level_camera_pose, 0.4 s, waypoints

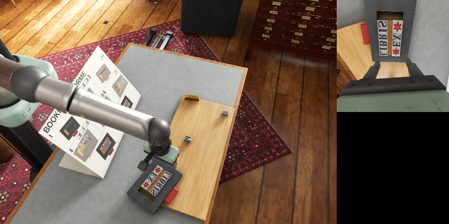R -41 853 407, 4 100 5, -87 1 49, 74. Base. Camera 927, -2 80 59, 100 3 0
R490713352504600505413501549074 B500500500

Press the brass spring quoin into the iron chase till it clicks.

R498713376502600503406501535074
